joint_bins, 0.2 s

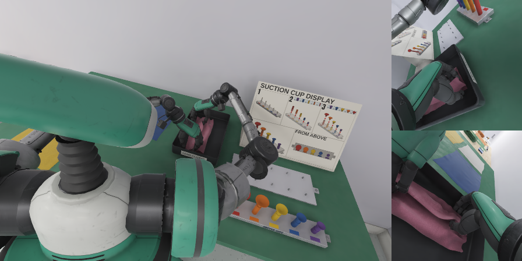R joints 83 51 -59 69 106 -81 -63, 607 -272 25, 1 1 -100, 22 98 1, 30, tips 15 24 124, 21 69 125, 4 68 125, -13 70 121, -28 72 109. L joints 100 -1 -89 73 110 -58 -40, 440 -222 19, 0 -3 -100, 29 96 -3, 30, tips 15 -24 124, 21 -69 125, 4 -70 125, -12 -70 122, -28 -72 109. Torso joints 162. Base. Camera -119 -159 619, 74 -11 -67, -4 -99 11

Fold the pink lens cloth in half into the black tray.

128 129 128 130 128 129 129 81 128 128 128 128 128 128 128 128 128 128 128 128 128 128 128 128 128 128 128 128 128 128 80 128 128 128 128 128 128 128 128 128 128 128 128 128 128 128 128 128 128 128
